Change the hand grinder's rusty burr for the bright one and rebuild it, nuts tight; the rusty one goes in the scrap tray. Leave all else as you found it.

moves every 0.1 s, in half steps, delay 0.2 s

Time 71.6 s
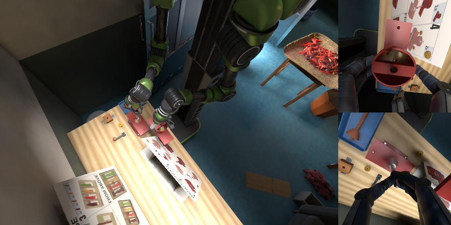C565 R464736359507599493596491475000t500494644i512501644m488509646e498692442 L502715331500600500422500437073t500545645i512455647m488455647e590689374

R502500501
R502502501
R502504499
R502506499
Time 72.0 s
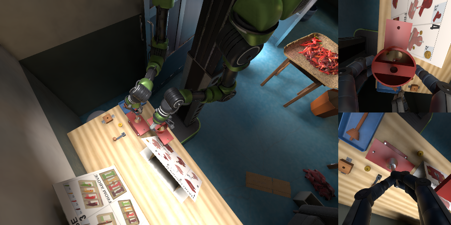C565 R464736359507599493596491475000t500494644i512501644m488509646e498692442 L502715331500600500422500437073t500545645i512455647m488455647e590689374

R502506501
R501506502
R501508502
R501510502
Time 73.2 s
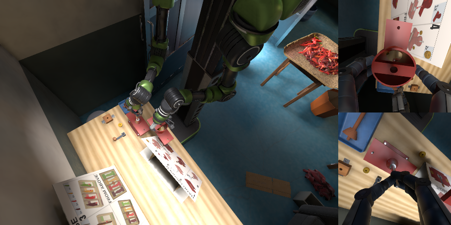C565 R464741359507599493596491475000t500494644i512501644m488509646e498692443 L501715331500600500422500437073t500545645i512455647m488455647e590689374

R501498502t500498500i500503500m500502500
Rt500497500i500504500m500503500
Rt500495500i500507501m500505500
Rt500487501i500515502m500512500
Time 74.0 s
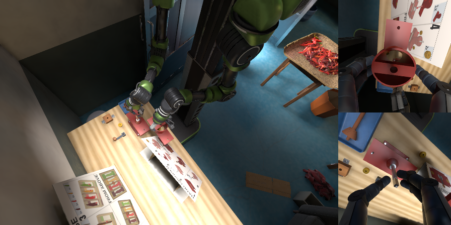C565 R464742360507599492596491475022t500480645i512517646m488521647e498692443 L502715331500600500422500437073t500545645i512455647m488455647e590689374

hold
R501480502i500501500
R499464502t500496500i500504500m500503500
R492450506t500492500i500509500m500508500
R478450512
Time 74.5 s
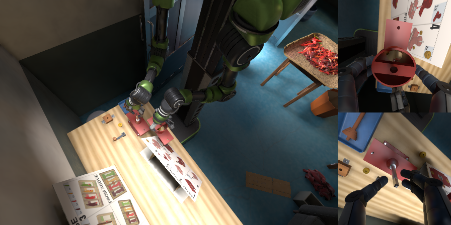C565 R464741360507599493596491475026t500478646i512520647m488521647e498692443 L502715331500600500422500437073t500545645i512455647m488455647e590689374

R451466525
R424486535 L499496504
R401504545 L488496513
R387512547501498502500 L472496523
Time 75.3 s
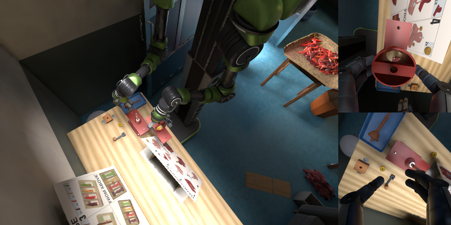C565 R442736368507599493597491478042t500470646i512529647m488529647e495692443 L496715335500600500422500437073t500545645i512455647m488455647e586691370

R450524508501438509500 L398494573
R450526506501434509500 L396494575500498500500
R451528502501434509500 L396494575
R451530502501436509500 L401496572
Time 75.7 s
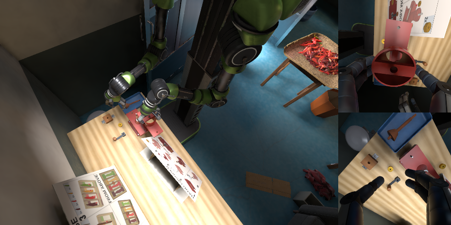C565 R432740370506600496600495507042t500470646i512529647m488529647e495692445 L481715345500600499422500437073t500545645i512455647m488455647e572693365

R454528501501438509500 L420516557502500501500
R458526500501442509500 L445538542
R468520501500454506500 L472560523
R479514500500466506500 L491572510
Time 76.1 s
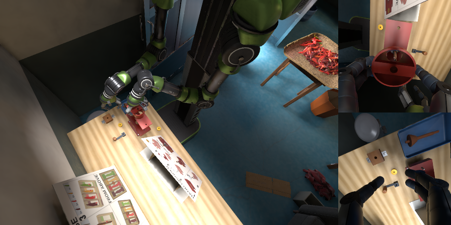C565 R424745371502600499591498542042t500470646i512529647m488529647e494692445 L466716356501600499423500436073t500545645i512455647m488455647e559693364

R489506501499480504500 L501576504
L504576501500500500500
L502562501
R502500501 L502546501
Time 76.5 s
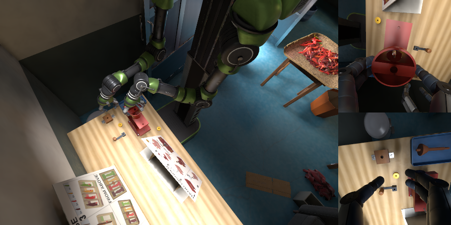C565 R420747370500600500581500558042t500470646i512529647m488529647e493692445 L463728358501600500423500436073t500545645i512455647m488455647e561693364

L502526501
hold
hold
hold
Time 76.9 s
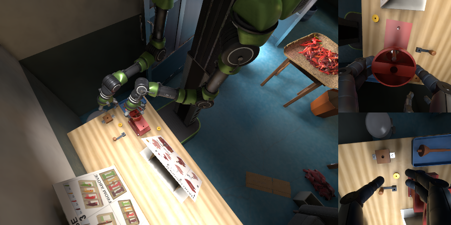C565 R420747370499600499581501559042t500470646i512529647m488529647e493692445 L463736358501600500423501436073t500545645i512455647m488455647e562693364

hold
hold
hold
hold
R504498499
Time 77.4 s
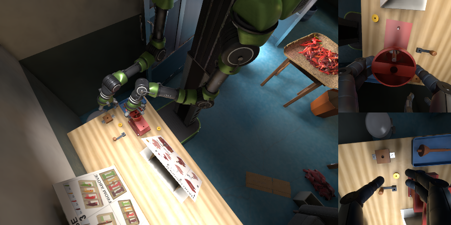C565 R420747370499600500581501559042t500470646i512529647m488529647e493692445 L463736358501600500423500436073t500545645i512455647m488455647e562693364

hold
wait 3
L502500501
L502504501
L502508501
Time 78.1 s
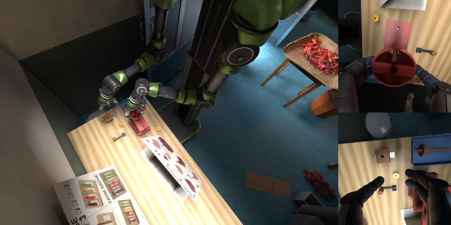C565 R420747370499600500581501559042t500470646i512529647m488529647e493692445 L463736358501600500423500436073t500545645i512455647m488455647e562693364

L502510501
L502512501
L504512501
L504512501
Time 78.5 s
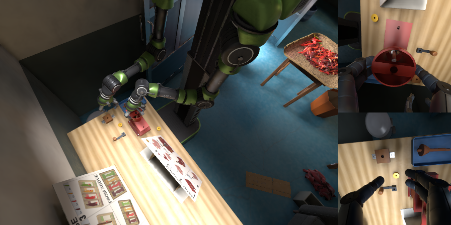C565 R420747370499600500581501559042t500470646i512529647m488529647e493692445 L463738358501600500423500436073t500545645i512455647m488455647e562693364

L502512501
L502512501
L502512501
L502512501
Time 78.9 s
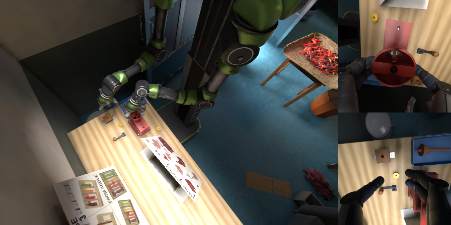C565 R420747370499600499581501559042t500470646i512529647m488529647e493692445 L463740358501600500423500436073t500545645i512455647m488455647e562693364

L502512501
L501510502
L501510502
L502510501
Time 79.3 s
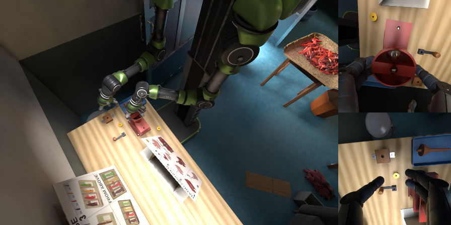C565 R420747370499600500581501559042t500470646i512529647m488529647e493692445 L463743358501600500423500436073t500545645i512455647m488455647e563693364

L502512501
L502512501
L502512501
L502512501
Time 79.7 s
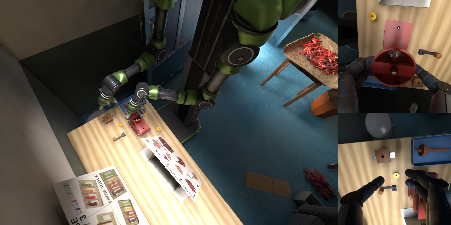C565 R420747370499600499581501559042t500470646i512529647m488529647e493692445 L463745358501600500423501436073t500545645i512455647m488455647e563693364

L502512501
L502512501
L502510501
L501510502
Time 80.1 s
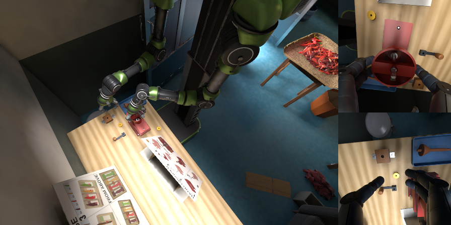C565 R420747370499600499581501559042t500470646i512529647m488529647e493692445 L463748358501600500423501436073t500545645i512455647m488455647e563693364

L501510502
L504512501t500480498i500516498m500516498
L502508501t500493500i500505500m500505500
L502504501t500501500i500499500m500499500
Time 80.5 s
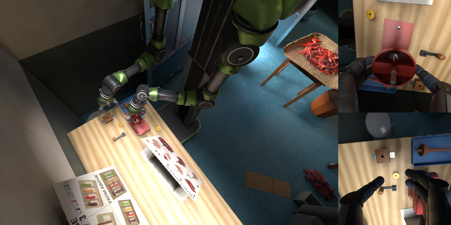C565 R420747370499600499581501559042t500470646i512529647m488529647e493692445 L463750358501600500423500436073t500545645i512455647m488455647e563693364

Lt500502500i500498500m500498500
Lt500503500i500497500m500497500
Lt500504500i500496500m500496500
Lt500508500i500494500m500494500
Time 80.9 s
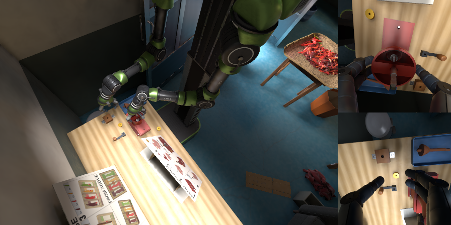C565 R420747370499600499581501559042t500470646i512529647m488529647e493692445 L463751358501600500423500436079t500548645i512452647m488452647e563693364

Lt500506500i500496500m500496500
Lt500503500
hold
hold
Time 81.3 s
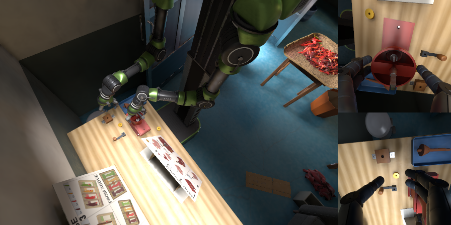C565 R420747370499600499581501559042t500470646i512529647m488529647e493692445 L463751358501600500423500436090t500554645i512447647m488447647e563693364

hold
L502480501
L502460501
L502432501
L506418500t500495500i500504500m500504500
L526418497t500487500i500512500m500511500
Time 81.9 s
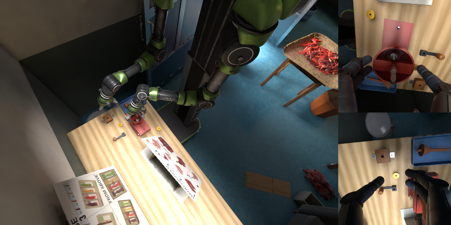C565 R420747370499600499581501559042t500470646i512529647m488529647e493692445 L463746358501600500423500436090t500554645i512447647m488447647e563693364

L550432492t500487500i500512500m500511500
L588460485t500487500i500512500m500512500
R502500499 L618488477t500488500i500512500m500512500
R509510492 L638508473500502500500t500490500i500512500m500512500
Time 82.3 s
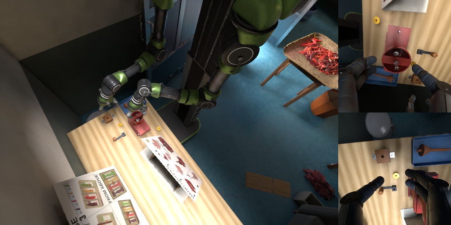C565 R420747370499600499581501559042t500470646i512529647m488529647e493692445 L469735356500600500423500436065t500541645i512459647m488458647e568693364

R515522484 L642522472t500495500i500505500m500505500
R523536473 L630548477t500497500i500505500m500505500
R526546464502500499500 L608576481t500494499i500504499m500505499
R529552459 L572608489t500498500i500502500m500503500
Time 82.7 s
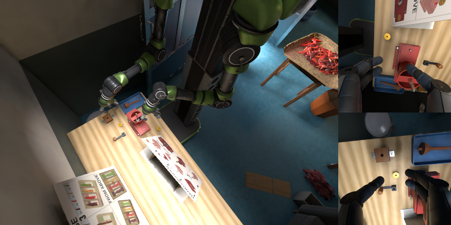C565 R422750368499600500581501559042t500470646i512529647m488529647e493692444 L491738352500600500422500437046t500532645i512469647m488468647e591690364

R530556457 L540628493t500493499i500506499m500506499
R529558459 L517638499t500502500i500500501m500500501
R528560463 L508634500i500499500m500499500
R525560468 L504618501t500504501
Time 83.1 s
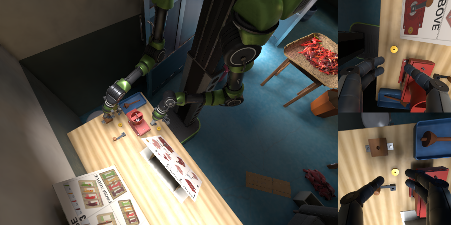C565 R426759361500600501581499559042t500470646i512529647m488529647e491692440 L500757350501600500422500437036t500527645i512473646m488473646e598687366

R522562477 L503598503
R513562485 L503572503499500502500
R509560492 L501550502
R505552497
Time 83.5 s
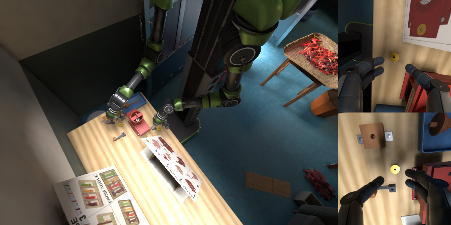C565 R429770356500600501581499559042t500470646i512529647m488529647e489691436 L500774350501600500422500437043t500531646i512471646m488471647e595688365

R502540499 L502512501
R501526502
hold
R501504502
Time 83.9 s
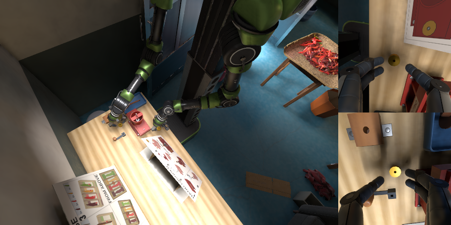C565 R430777356500600501581499559042t500470646i512529647m488529647e488690433 L500778350500600500422500437043t500531646i512471646m488471647e594689365

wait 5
R499498502
hold
hold
R500498500
hold
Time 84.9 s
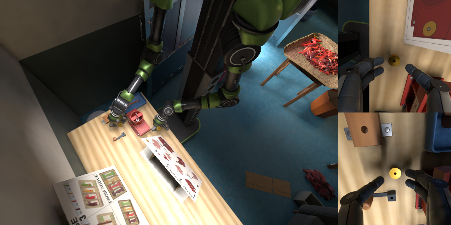C565 R430778356500600501581499559042t500470646i512529647m488529647e488690433 L500778350500600500422500437043t500531646i512471646m488471647e594689366

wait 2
R502510501 L499510502
R504522501498500499500 L499522504
R504532501 L499532504
R501534502 L499534502
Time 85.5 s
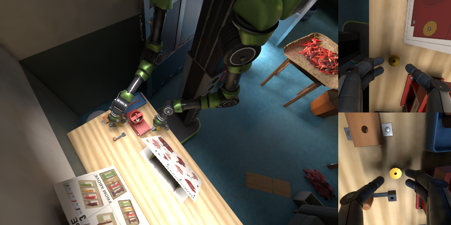C565 R430779356500600501581499559042t500470646i512529647m488529647e487690433 L500779350500600500422500437043t500531646i512471646m488471647e593689365

R501532502 L499534502502500501500
R501528502 L500530500
hold
hold
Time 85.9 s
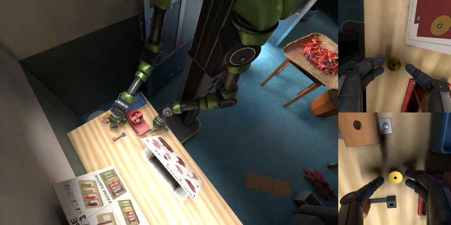C565 R430785356501600500581499559042t500470646i512529647m488529647e486689430 L500785350500600500422500437043t500531646i512471646m488471647e591690365

L501502502
R501500502t500505500i500495500m500495500 Lt500496500i500504500m500504500
Rt500512500i500488500m500487500 Lt500488500i500512500m500512500
Rt500512500i500488500 Lt500488500m500512500
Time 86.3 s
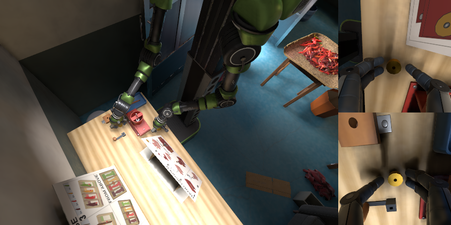C565 R430786356501600500581500559040t500471646i512528647m488528647e486689430 L500786350500600500422500437041t500530646i512472646m488472647e590690365

Rt500505499i500496499m500496499 Lt500497500i500502500m500502500
Rt500509496i500493497m500493497 Lt500493497i500505498m500505498
Rt500514494i500489496m500489496 Lt500487495i500510497m500509497
Rt500515494i500488496m500488496 Lt500484494i500513496m500512496
